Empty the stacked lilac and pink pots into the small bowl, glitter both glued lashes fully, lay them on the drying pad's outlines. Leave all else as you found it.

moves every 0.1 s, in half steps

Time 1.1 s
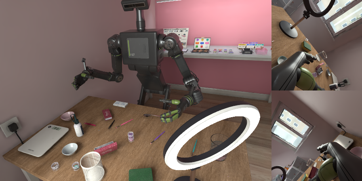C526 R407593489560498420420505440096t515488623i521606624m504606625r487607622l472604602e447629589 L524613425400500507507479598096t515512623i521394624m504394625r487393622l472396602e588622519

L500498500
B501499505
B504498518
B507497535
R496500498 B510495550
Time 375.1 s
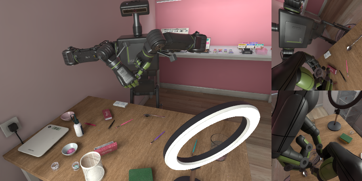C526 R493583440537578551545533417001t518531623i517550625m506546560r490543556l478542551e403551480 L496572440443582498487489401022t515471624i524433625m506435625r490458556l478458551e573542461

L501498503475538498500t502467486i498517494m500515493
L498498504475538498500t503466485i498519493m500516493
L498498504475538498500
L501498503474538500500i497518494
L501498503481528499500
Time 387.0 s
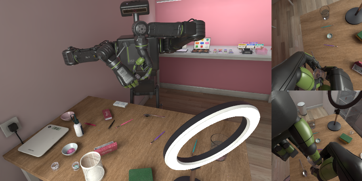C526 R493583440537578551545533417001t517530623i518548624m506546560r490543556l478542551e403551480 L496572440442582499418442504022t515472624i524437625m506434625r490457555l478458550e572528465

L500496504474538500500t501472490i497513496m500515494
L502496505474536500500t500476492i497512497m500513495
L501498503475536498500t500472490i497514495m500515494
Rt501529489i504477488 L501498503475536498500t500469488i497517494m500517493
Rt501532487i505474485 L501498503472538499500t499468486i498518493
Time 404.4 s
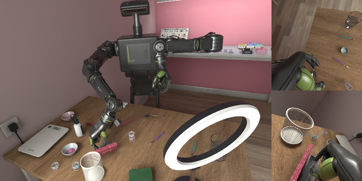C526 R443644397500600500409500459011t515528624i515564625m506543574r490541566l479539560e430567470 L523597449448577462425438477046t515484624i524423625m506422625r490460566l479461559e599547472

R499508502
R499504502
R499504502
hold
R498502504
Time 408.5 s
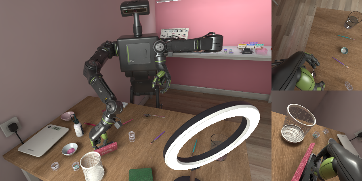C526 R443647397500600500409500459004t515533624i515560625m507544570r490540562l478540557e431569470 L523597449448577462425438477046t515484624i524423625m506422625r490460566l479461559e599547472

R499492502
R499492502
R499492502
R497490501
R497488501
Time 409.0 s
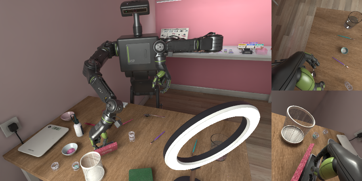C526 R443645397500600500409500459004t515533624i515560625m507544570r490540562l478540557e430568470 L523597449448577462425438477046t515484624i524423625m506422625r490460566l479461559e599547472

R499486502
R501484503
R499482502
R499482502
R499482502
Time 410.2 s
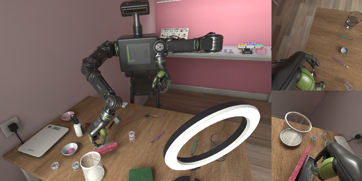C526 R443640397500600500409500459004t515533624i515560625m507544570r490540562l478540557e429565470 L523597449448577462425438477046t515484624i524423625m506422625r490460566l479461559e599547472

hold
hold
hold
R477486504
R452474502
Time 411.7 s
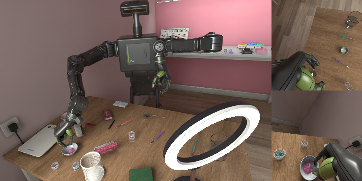C526 R403638397500600500409500459004t515533624i515560625m507544570r490540562l478540557e406562478 L522597449448577462425438477046t515484624i524423625m506422625r490460566l479461559e599547472

hold
hold
hold
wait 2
R504496502
hold
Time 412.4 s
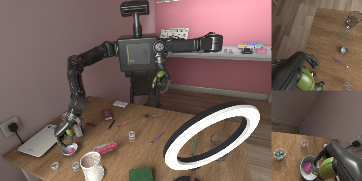C526 R403637397500600500409500459004t515533624i515560625m507544570r490540562l478540557e407562478 L522597449448577462425438477046t515484624i524423625m506422625r490460566l479461559e599547472

R501496503
hold
R499498502
R499502502
R501508503
R501510503
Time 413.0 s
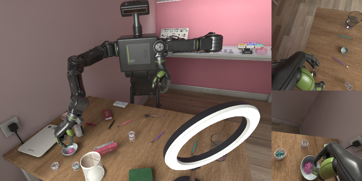C526 R403638397500600500409500459004t515533624i515560625m507544570r490540562l478540557e407563478 L522597449448577462425438478046t515484624i524423625m506422625r490460566l479461559e599547472

R501508503
R498508504
R498508504
R501508503
R501508503
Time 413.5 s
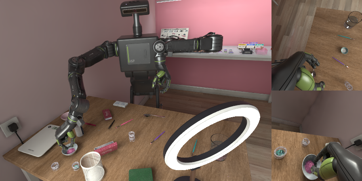C526 R403641397500600500409500459004t515533624i515560625m507544570r490540562l478540557e407565478 L522597449448577462425438478046t515484624i524423625m506422625r490460566l479461559e599547472

R501508503
R501508503
R501508503
R499508502
R499506502
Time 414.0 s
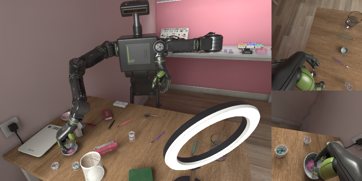C526 R403644398500600500409500459004t515533624i515560625m507544570r490540562l478540557e408566477 L522597449448577462425438477046t515484624i524423625m506422625r490460566l479461559e599547472

R501506503
R501506503
R501506503e509504495
R501506503e509504495
R501506503e509504495
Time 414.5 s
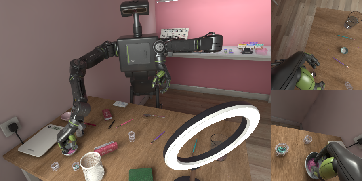C526 R403647398500600500409500459004t515533624i515560625m507544570r490540562l478540557e409567477 L522597449448577462425438477046t515484624i524423625m506422625r490460566l479461559e599547472

hold
hold
R499498502
hold
hold
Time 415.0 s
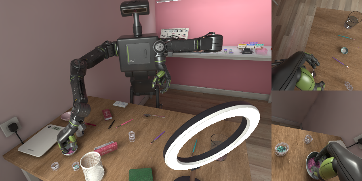C526 R403647398500600500409500459004t515533624i515560625m507544570r490540562l478540557e409567477 L522597449448577462425438478046t515484624i524423625m506422625r490460566l479461559e599547472

hold
hold
hold
hold
hold
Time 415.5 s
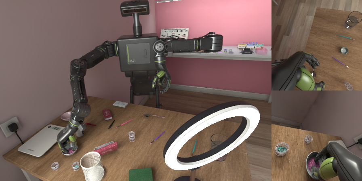C526 R403647398500600500409500459004t515533624i515560625m507544570r490540562l478540557e410568477 L522597449448577462425438477046t515484624i524423625m506422625r490460566l479461559e599547472

hold
hold
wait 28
R497498501
R496498500
R498498499
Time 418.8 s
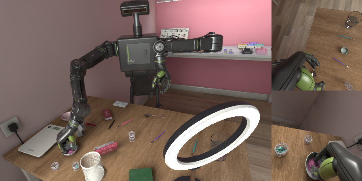C526 R403647397500600500409500459004t515533624i516560625m507544570r490540562l478540557e410568477 L522597449448577462425438477046t515484624i524423625m506422625r490460566l479461559e599547472

R503498499
R506498500
R507498503
R506498507
R503498508
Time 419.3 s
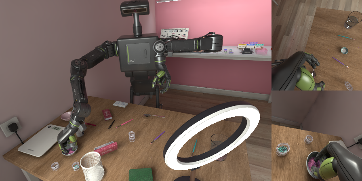C526 R404647397500600500409500459004t515533624i515561625m507544570r490540562l478540557e410568477 L522597449448577462425438477046t515484624i524423625m506422625r490460566l479461559e599547472

R499498508
R497498507
R497498503
R496496498
R498492499
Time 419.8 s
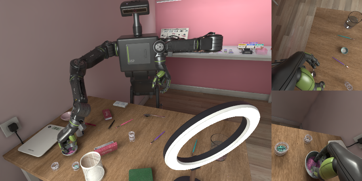C526 R403647398500600500409500459004t515533624i515561625m507544570r490540562l478540557e409567477 L522597449448577462425438477046t515484624i524423625m506422625r490460566l479461559e599547472

R500486500
R500480500
R502476501
R501470503
R499468502
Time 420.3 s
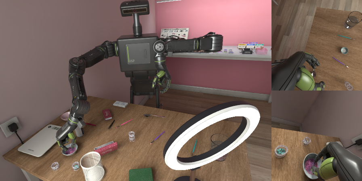C526 R403642398500600500409500459004t515533624i515561625m507544570r490540562l478540557e408565477 L522597449448577462425438477046t515484624i524423625m506422625r490460566l479461559e599547472

R499480502
R501492503
hold
hold
hold
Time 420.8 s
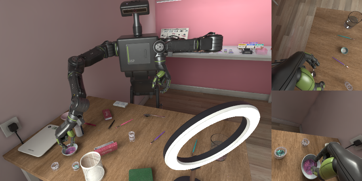C526 R403640398500600500409500459004t515533624i515561625m507544570r490540562l478540557e407563478 L522597449448577462425438477046t515484624i524423625m506422625r490460566l479461559e599547472

hold
R499494502
R499476502
R499460502
R501468503
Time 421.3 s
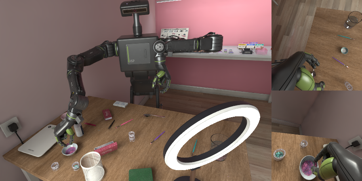C526 R403636398500600499409500459004t515533624i515561625m507544570r490540562l478540557e406561478 L522597449448577462425438477046t515484624i524423625m506422625r490460566l479461559e599547472

hold
hold
hold
hold
R500518504
R500538506
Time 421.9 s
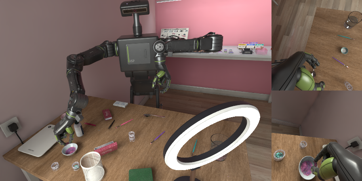C526 R403636398500600500409500459004t515533624i515561625m507544570r490540562l478540557e406561478 L522597449448577462425438477046t515484624i524423625m506422625r490460566l479461559e599547472

R500542506e515520491
R500536504500500500500e514520493
R501528503e513518495
R500522504e508520497
R501514503e507514499
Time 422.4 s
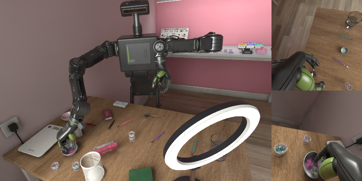C526 R403646398500600500409500459004t515533624i515561625m507544570r490540562l478540557e408566477 L522597449448577462425438478046t515484624i524423625m506422625r490460566l479461559e599547472

R499508502
R498502504
R498502506
R498498506
R500498506
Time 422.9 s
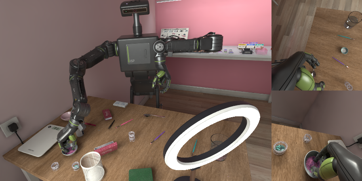C526 R403647399500600500409500459004t515533624i516560625m507544570r490540562l478540557e408567478 L522597449448577462425438478046t515484624i524423625m506422625r490460566l479461559e599547472

R502498505
hold
R502496501
R500494500
R501488498
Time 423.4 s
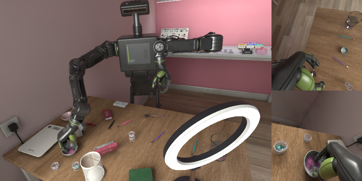C526 R403647399500600500409500459004t515533624i515560625m507544570r490540562l478540557e408567478 L522597449448577462425438477046t515484624i524423625m506422625r490460566l479461559e599547472

R501480498
R501468498
R501458498
R503450499
R502450501
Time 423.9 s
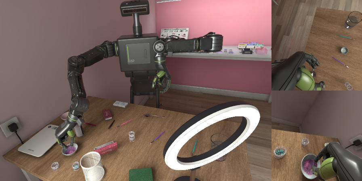C526 R403639398500600500409500459004t515533624i515560625m507544570r490540562l478540557e406563478 L522597449448577462425438477046t515484624i524423625m506422625r490460566l479461559e599547472

R502466501
hold
R499498502
hold
hold
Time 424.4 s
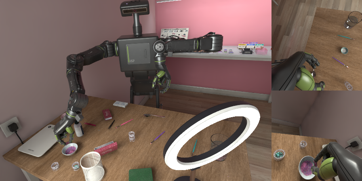C526 R403635398500600500409500459004t515533624i515560625m507544570r490540562l478540557e406560478 L522597449448577462425438477046t515484624i524423625m506422625r490460566l479461559e599547472

hold
hold
hold
R503494503
R513468512e497476501 Le498500499
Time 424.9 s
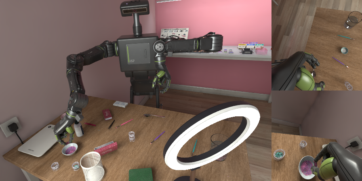C526 R403634398500600500409500459004t515533624i515560625m507544570r490540562l478540557e405560478 L522597449448577462425438477046t515484624i524423625m506422625r490460566l479461559e599547472

R521442517
R526428521
R527434519
R517458511
R505486504
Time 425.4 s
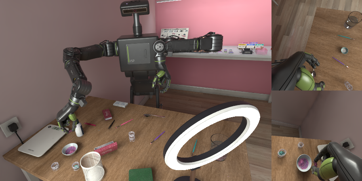C526 R409619402500600499409500459004t515533624i515560625m507544570r490540562l478540557e402551481 L522597449448577462425438478046t515484624i524423625m506422625r490460566l479461559e599547472

hold
hold
hold
B499502500
B497508499
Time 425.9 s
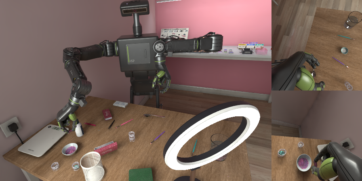C526 R409620402500600500409500459004t515533624i515560625m507544570r490540562l478540557e403551481 L522597449448577462425438477046t515484624i524423625m506422625r490460566l479461559e599547472

B494517497
B491526495
B488534494
B485542493
B483549492
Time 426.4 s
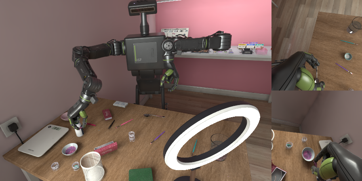C526 R423620408500600500408500461004t515533624i515560625m507544570r490540562l478540557e417551486 L536597452448577463424438479046t515484624i524423625m506422625r490460566l479461559e614547475

B482554491
B480558491
B479561490
B478563489
B478564489
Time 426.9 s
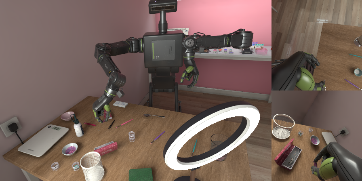C526 R451620418500600500407500464004t515533624i515560625m507544570r490540562l478540557e448551497 L566597459446577465424438482046t515484624i524423625m506422625r490460566l479461559e644547478

R501498503 B478564490
B479562490
B480559490
B481555491
B482550492
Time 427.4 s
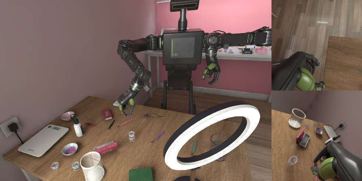C526 R480619428500600500405500468004t515533624i515560625m507544570r490540562l478540557e480551507 L597597464445577467423438485046t515484624i524423625m506422625r490460566l479461559e675547480

B485544493
B487537494
B490528495
B493520496
B496511498
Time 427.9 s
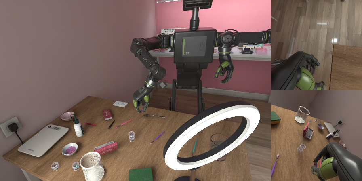C526 R497619433500600500405500470004t515533624i515560625m507544570r490540562l478540557e499551512 L615597467444577468423438486046t515484624i524423625m506422625r490460566l479461559e693547481

hold
hold
hold
hold
hold
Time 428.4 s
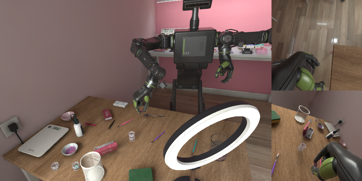C526 R497620433500600500405500470004t515533624i515560625m507544570r490540562l478540557e499551512 L615597467444577468423438486046t515484624i524423625m506422625r490460566l479461559e694547481

hold
hold
hold
R476504538500510500500
R455508574500520500500
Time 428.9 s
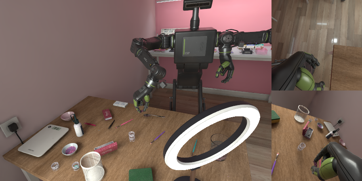C526 R496620436500600500404500473004t515533624i515560625m507544570r490540562l478540557e497551514 L615597467444577468423438486046t515484624i524423625m506422625r490460566l479461559e694547481

R444508590500522500500
R445508588500522500500
R446510584500522500500e456498555
R448510585500522500500e460498555
R448510585500522500500e464500557
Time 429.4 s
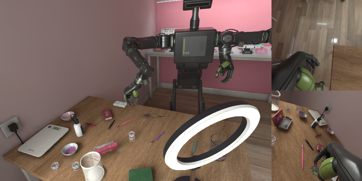C526 R482623457500600499400500492004t515533624i515560625m507544570r490540562l478540557e483550531 L615597467444577468423438486046t515484624i524423625m506422625r490460566l479461559e694547481

R447510587502524501500
R448508585502524501500
R449508583500522500500
R448510585500522500500
R448510585500522500500
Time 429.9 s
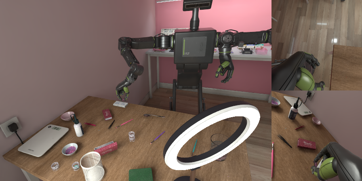C526 R466627483500600499401500516004t515533624i515560625m507544570r490540562l478540557e474553549 L615597467444577468423438487046t515484624i524423625m506422625r490460566l479461559e694547481

R448510585502522501500
R450510581502522501500e487508559
R455516573500520500500
R465522559500516500500
R476530544500512500500
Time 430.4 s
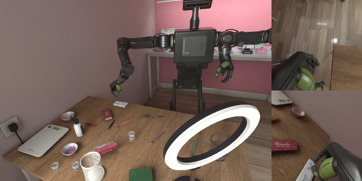C526 R453632504500600500406500534004t515533624i515560625m507544570r490540562l478540557e471556566 L615597467444577468423438486046t515484624i524423625m506422625r490460566l479461559e694547481

R484532528500508500500
R494520515
R500504504
hold
hold
